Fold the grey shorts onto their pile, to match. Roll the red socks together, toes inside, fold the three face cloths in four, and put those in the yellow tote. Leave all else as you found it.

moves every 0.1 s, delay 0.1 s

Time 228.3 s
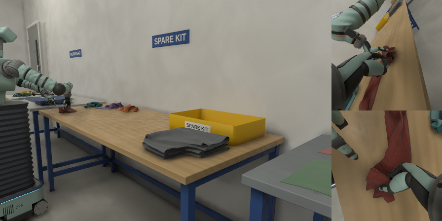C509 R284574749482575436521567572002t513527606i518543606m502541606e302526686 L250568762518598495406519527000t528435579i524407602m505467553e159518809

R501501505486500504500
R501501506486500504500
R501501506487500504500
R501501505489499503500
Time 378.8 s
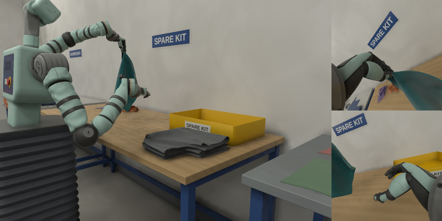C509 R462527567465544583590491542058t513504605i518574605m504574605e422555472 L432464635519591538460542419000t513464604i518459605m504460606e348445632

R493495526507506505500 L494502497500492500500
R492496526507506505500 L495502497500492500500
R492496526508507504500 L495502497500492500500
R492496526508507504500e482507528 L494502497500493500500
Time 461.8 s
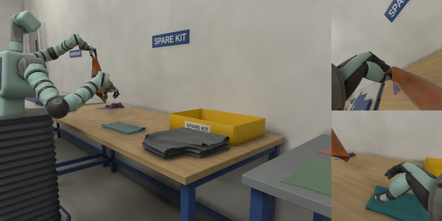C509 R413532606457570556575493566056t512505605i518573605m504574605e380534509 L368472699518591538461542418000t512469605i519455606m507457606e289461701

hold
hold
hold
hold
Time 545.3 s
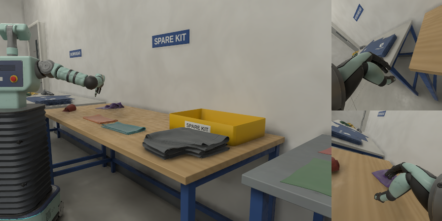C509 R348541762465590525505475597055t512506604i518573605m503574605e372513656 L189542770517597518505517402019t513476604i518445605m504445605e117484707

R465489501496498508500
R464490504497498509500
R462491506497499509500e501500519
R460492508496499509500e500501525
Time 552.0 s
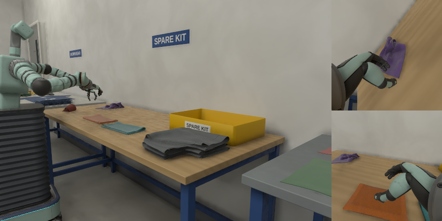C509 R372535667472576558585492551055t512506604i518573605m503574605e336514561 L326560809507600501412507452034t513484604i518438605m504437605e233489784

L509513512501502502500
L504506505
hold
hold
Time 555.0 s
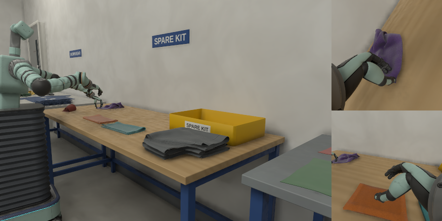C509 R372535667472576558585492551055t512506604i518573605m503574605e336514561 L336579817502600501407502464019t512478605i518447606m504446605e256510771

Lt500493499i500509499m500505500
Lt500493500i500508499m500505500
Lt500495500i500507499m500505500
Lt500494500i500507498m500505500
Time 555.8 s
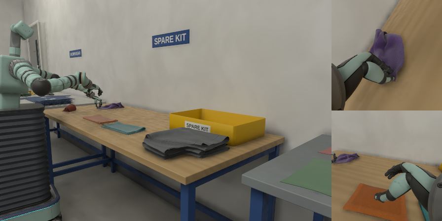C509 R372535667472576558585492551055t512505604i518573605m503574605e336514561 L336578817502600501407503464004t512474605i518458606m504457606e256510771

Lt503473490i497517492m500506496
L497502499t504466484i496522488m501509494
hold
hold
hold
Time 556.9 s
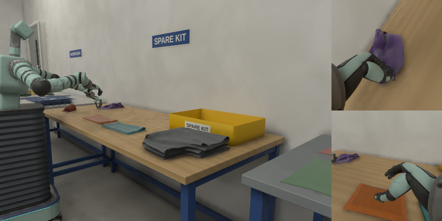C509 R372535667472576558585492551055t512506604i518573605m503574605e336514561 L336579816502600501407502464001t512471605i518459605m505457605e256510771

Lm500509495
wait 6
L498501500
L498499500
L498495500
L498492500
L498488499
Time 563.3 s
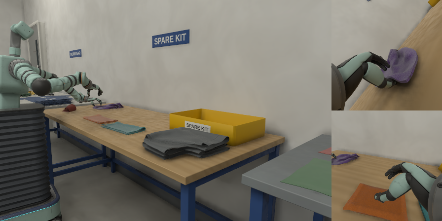C509 R372535667472576558585492552055t512505604i518573605m503574605e336514561 L335576819557582509419557487035t511484604i518436606m504436605e249510775

L499500491t503505501
L497500492
L496500492500499500500
L495501493499496501500t503506500e494495504
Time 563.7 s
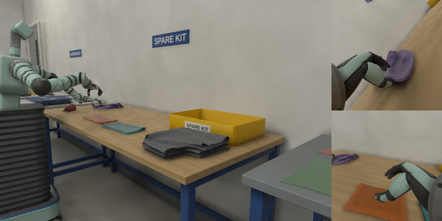C509 R372535667472576558585492551055t512505604i518573605m503574605e336514561 L335576816557582510419557487035t512483605i518436606m504436605e247508777

L496500492499494502500
L496500493499495503500t503507500
L497500494499496502500
L498500496t502507500
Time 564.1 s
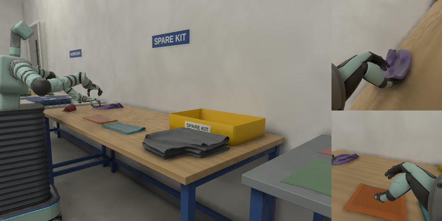C509 R372535667472576558585492551055t512506604i518573605m503574605e336514561 L334576814553584513419555481035t513484604i518436606m504436605e243505779

hold
hold
L497500498500499501500t500501501i500503500m500503500
L496501498500498502500t500497501i500506500m500505500
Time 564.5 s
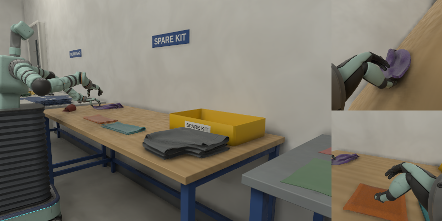C509 R372535667472576558585492551055t512506604i518573605m503574605e336514561 L334576813553584513419555479036t513485604i518436606m504436605e242505780

L496501499499499502500t499497501
L497500499499500502500t499497500i500506500m500505500
L498500499499500503500t499496500i500506500m500505500
L498500499t499496500i500506500m500505500
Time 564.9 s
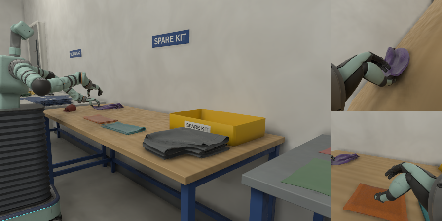C509 R372535667472576558585492551055t512505604i518573605m503574605e336514561 L333577813550586513417552478024t513479604i518443606m504442605e241505780

L497499499500500502500i500506500m500505500
L497499499500500502500t500497500i500506500m500505500
L497499499499500502500t500496500i500506500m500505500
L497499498499500502500t500496500i500506500m500505500
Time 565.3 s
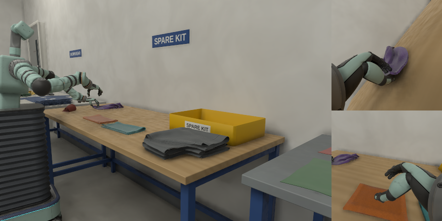C509 R372535667472576558585492551055t512506604i518573605m503574605e336514561 L332577813547587513416549477013t513475604i518451606m504448605e241504780

Lt500496500i500507500m500505500
L497498499t500496500i500507499m500505500
Lt500495500i500507498m500505500
Lt500495500m500505500
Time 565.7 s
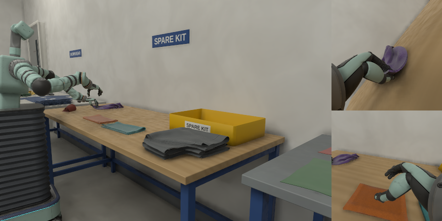C509 R372535667472576558585492552055t512506604i518573605m503574605e336514561 L331578813546588512415547477003t513471605i518457606m504454606e240503781

Lt500494500m500506500
Lt500498499i499501499m500506499
Lt500490497i498505498m500503498
Lt502479492i497513495m500507496
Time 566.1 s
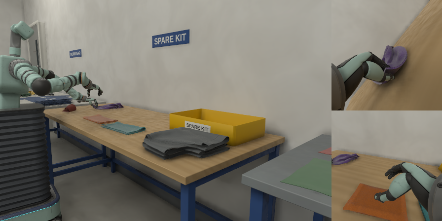C509 R372535667472576558585492551055t512506604i518573605m503574605e336514561 L331578813546588512415547477001t513471606i519457606m504458607e240503781

Lt503469486i497519491m501509494
Lt504467484i498521489m501511494
hold
hold
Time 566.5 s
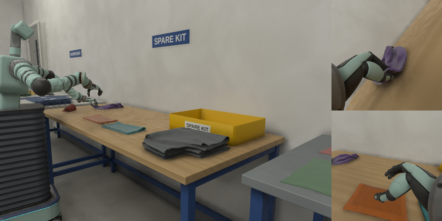C509 R372535667472576558585492551055t512506604i518573605m503574605e336514561 L331578813546588512415547477000t513469605i518458605m505459605e240503781

hold
Li497521489
hold
Lt504468484e495508500
L499498498e489514500
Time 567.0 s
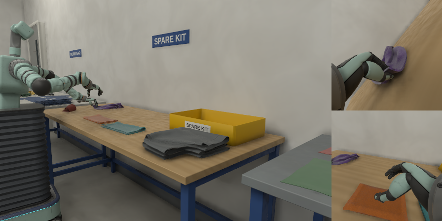C509 R372535667472576558585492551055t512506604i518573605m503574605e336514561 L331577813546588512415547477000t513468605i518458605m502460605e240503781

Le488516499
L499498499500500500500e490517498
L499499499e492516498
Le493514497
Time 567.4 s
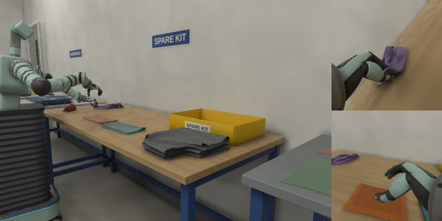C509 R372535667472576558585492551055t512506604i518573605m503574605e336514561 L331577813545588512415547477000t513468605i518458605m502460605e235509781

L499496498500499501500
L499493498499498502500
L501490496499498503500
L501485495499497504500e489526491
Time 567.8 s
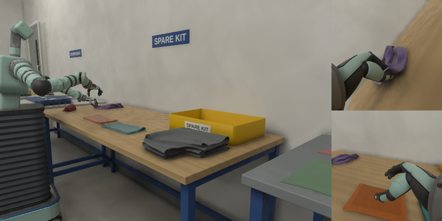C509 R372535667472576558585492552055t512506604i518573605m503574605e336514561 L331576812543590512414544475000t513468605i518458605m502460605e231515780

L499482497499496505500e492520492
L500480498498496505500e498507497
L502479497498495504500e501499500
L502478496499495504500e502497502
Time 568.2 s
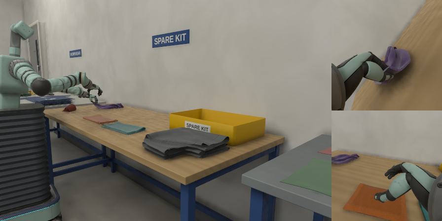C509 R372535667472576558585492551055t512505604i518573605m503574605e336514561 L332569811535593512412537469000t513468605i518458605m502460605e227522777

L502475495499495503500
L502474494498495503500
L503472495498495504500
L504470494499495504500
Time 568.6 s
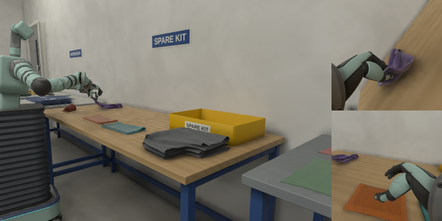C509 R372535667472576558585492552055t512505604i518573605m503574605e336514561 L333559809529595512413532461000t513468605i518458605m502460605e227520778

L504469493499495504500
L504468493498495503500
L503472494498496503500
L502478495499498503500
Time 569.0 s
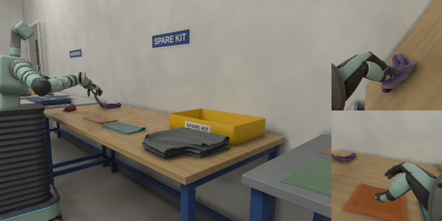C509 R372535667472576558585492552055t512506604i518573605m503574605e336514561 L335546807523596512415526454000t513468605i518458606m502460605e230515780

L501487497
L500494499500499500500
hold
hold
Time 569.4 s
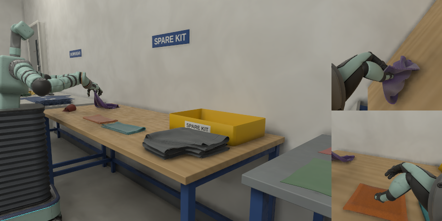C509 R372535667472576558585492551055t512506604i518573605m503574605e336514561 L335542806521597512415524453000t513468605i518458606m502460605e232512780

hold
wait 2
R499498499501500501500 L499492499500499500500
R499497498502501501500 L500484498
R499496496503502502500 L500477497501497500500
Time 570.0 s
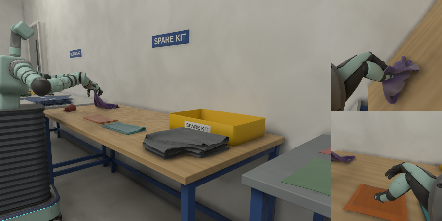C509 R372534667471576559585493551055t512506604i518573605m503574605e336514561 L335541806521597512416524452000t513468605i518458606m502460605e233511780

R498495496504502503500 L501471496502496499500
R498495496505501503500 L501469494502496499500
R498495496505501503500 L501469493502496500500
R498496496505502503500 L501470493501496500500
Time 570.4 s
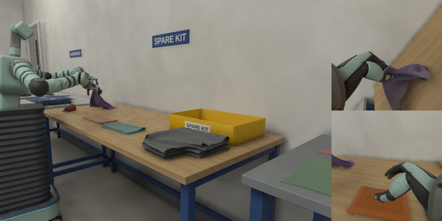C509 R372533665470570564587493549055t512505604i518573605m503574605e334515559 L336528804521596516419526448000t513468605i518458606m502460605e234507781

R498496497505502504500 L501471492501496500500
R498496497504502504500 L501471491502496499500
R498496497504502503500 L501472491502496499500
R498496498505502503500 L501473490501496500500
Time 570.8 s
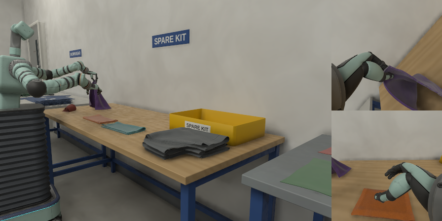C509 R372531664468564570589495545055t512505604i518573605m503574605e332516558 L337516800521596519422528444000t513468605i518458606m502460605e237502782

R498496498505502503500 L501473489501496500500
R498496498505502503500 L501474489502496500500
R498497499505501503500 L501475489502496500500
R499497499504501503500 L501476488501495500500
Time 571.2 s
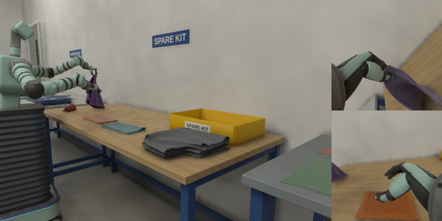C509 R371530664467557575590496543055t512506604i518573605m503574605e329518557 L338505796520595523426530440000t513468605i518458606m502460605e242497781

R499497499504502503500 L501477488501495499500
R498497499505502503500 L502477488502494500500
R498497500505502502500 L501477487502493501500
R498497500504502502500 L501478484502493501500
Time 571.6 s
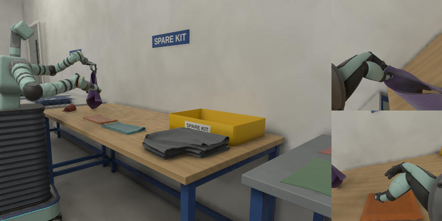C509 R371529664467550580592497540055t512506604i518573605m503574605e327520556 L339495791518595526431531434000t513468605i518458606m502460605e247492780

R498498500504502502500 L501479483502493501500
R498497500504502502500 L501479482502493501500e517483491
R498497501504502502500 L501479481502493501500
R497497501504502502500 L500479480502493501500
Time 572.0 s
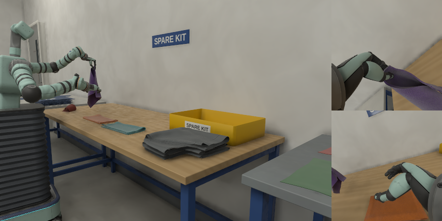C509 R371528664468544584593498537055t512506604i518573605m503574605e325523556 L340487784513594531438532428000t513468605i518458606m502460605e254486776

R497498501505502502500 L500480479502493501500
R498498501505502502500 L500481478502492501500
R498498501504501502500 L500481477502492501500
R497497501504501502500 L501481476502493501500e516477484
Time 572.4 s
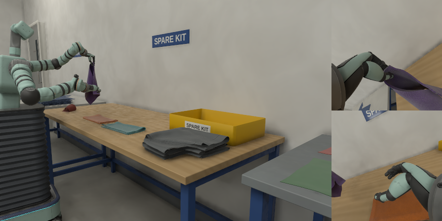C509 R371528664469538587594498534055t512505604i518573605m503574605e323526557 L340480776509593534445533423000t513468605i518458606m502460605e262478771

R497497502504502501500 L500482475502493501500e511468484
R497498502504502501500e498506503 L499483474502493501500e507459482
R496498502504502502500e495512505 L499483474502493501500e505455478
R496498503505502502500e494514506 L499483473501493501500e505457474
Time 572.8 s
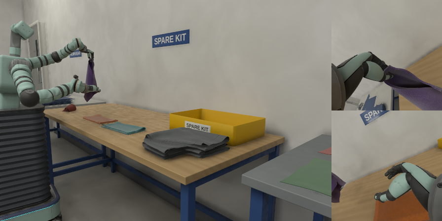C509 R370528665470531590595499532055t512506604i518573605m503574605e322529557 L341472763503592539454536419000t513467605i518458606m502460605e267464764

R497498503504502502500e496510505 L499484473501493501500e505460471
R497498502503502502500 L499487478501494501500e504469473
R497498502502501501500 L499491484501496500500e502478479
L499495492
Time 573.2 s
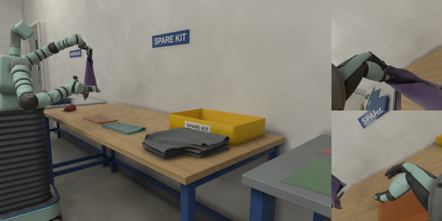C509 R369527666472525593596500529055t512505604i518573605m503574605e319533559 L342466753498591541462537415000t513467605i518458606m502460605e268447752

R498498501501500500500
L498498500499500500500
hold
hold
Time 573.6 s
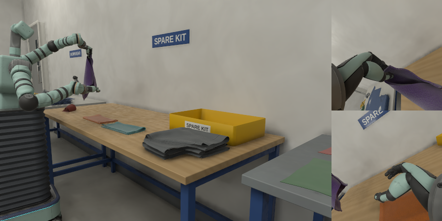C509 R369527667472524593596500529055t512506604i518573605m503574605e319534559 L342466752497591541462537415000t513467605i518458606m502460605e269444750

hold
L498499500
L497499501
L497500502
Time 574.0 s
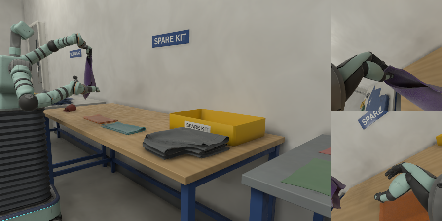C509 R369527666472524593596500529055t512505604i518573605m503574605e319534559 L342466751497591541462537415000t513467605i518458606m502460605e269444749

R498498500
hold
hold
hold
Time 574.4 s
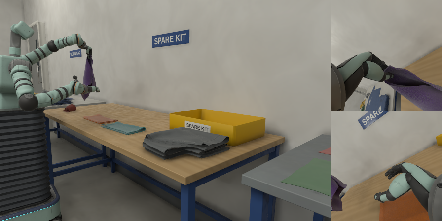C509 R369527666472524593596500529055t512506604i518573605m503574605e319534559 L342466752497591541462537415000t513467605i518458606m502460605e268444750

L498498500
hold
hold
hold
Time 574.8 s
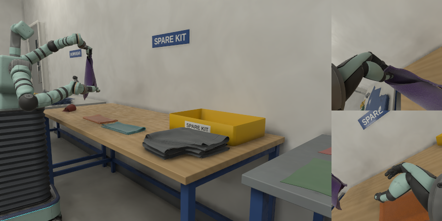C509 R369527666472524593596500529055t512506604i518573605m503574605e319534559 L342466752497591541462537415000t513467605i518458606m502460605e268444750

hold
hold
hold
hold
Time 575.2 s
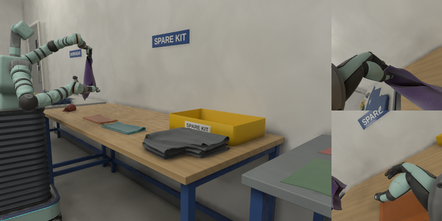C509 R369527666472524593596500529055t512506604i518573605m503574605e319534559 L342466752497591541462537415000t513467605i518458606m502460605e268444750

hold
hold
hold
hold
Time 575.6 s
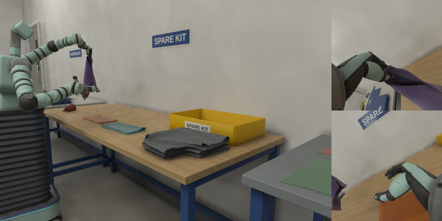C509 R369527666472524593596500529055t512506604i518573605m503574605e319534559 L342466752497591541462537415000t513467605i518458606m502460605e268444750

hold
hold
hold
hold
